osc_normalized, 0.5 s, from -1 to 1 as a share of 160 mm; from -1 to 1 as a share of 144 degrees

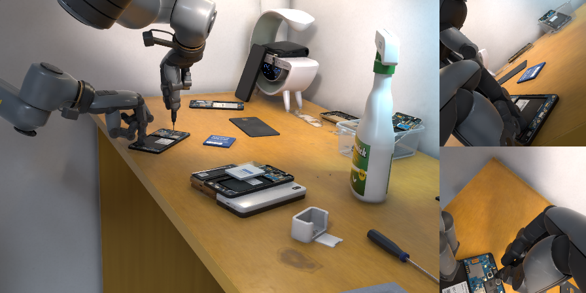R 552 -140 72, 1 -1 -100, 42 91 0, 0, tips 17 38 122, 24 53 124, 6 56 124, -14 43 56. L 464 -154 16, 46 -13 -88, -85 23 -48, 0, tips 23 -44 81, 23 -38 119, 6 -44 75, -13 -40 67. Base. Camera -174 -1048 377, 65 68 -32, 73 -68 4

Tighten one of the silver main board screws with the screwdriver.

[-0.012, 0.001, 0.007, 0.001, -0.001, 0.203, 1.00, 0.000, 0.000, 0.000, 0.000, 0.000, 0.000, 0.000, 0.000, 0.000, 0.000, 0.000, 0.000, 0.000, 0.000, 0.000, 0.000, 0.000, 0.000, 1.00, 0.000, 0.000, 0.000, 0.000, -0.007, 0.001, 0.000, 0.000, 0.000, 0.000, 0.000, 0.000, 0.000, 0.000, 0.000]
